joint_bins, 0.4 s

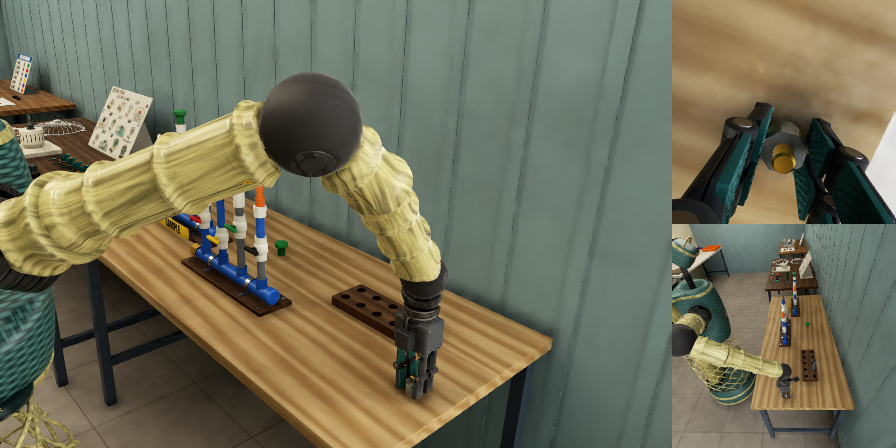R joints 151 57 -10 105 -65 -45 20, 586 -635 27, 0 0 -100, -17 -99 0, 29. Torso joints 537. Base. Camera -258 -1084 720, 74 57 -36, 62 -78 3

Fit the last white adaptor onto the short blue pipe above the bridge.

132 125 127 129 131 125 127 46 128 128 128 128
